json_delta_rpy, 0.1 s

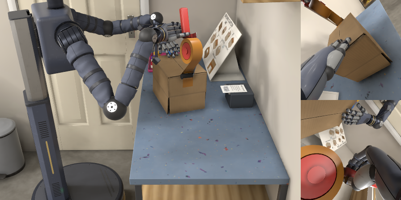R 543 -290 370, 100 -7 1, 7 95 -30, 18, tips 15 26 125, 21 57 124, 4 60 126, -12 62 121, -27 61 110. L 565 -25 158, 8 -22 -97, 9 97 -21, 29, tips 55 -104 74, 27 -143 97, 4 -153 102, -18 -145 97, -39 -123 85. Base. Camera -130 -1658 889, 30 82 -49, 93 -36 -4

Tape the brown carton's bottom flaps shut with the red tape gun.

{"right": {"position": {"x": 1.3, "y": 9.0, "z": -3.1}, "rotation": {"roll": -3.4, "pitch": 0.6, "yaw": -0.1}, "grip": 0.03}, "left": {"grip": 0.15}}
